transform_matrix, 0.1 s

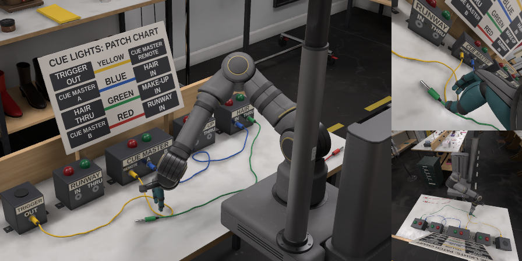R 362 248 53, -1 5 -100, 90 -44 -3, 27, tips 13 20 104, 18 59 105, 4 59 105. Base. Camera -754 1071 1120, 65 -56 -51, -65 -76 0
matrix: 0.439 0.898 -0.014 0.362 0.898 -0.438 0.046 0.248 0.035 -0.032 -0.999 0.053; gripper: 0.027; thumb: 0.013 0.020 0.104; index: 0.018 0.059 0.105; middle: 0.004 0.059 0.105
base: 0.000 0.000 0.000

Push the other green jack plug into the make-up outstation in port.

matrix: 0.439 0.898 -0.014 0.363 0.898 -0.438 0.045 0.252 0.035 -0.032 -0.999 0.050; gripper: 0.026; thumb: 0.013 0.019 0.104
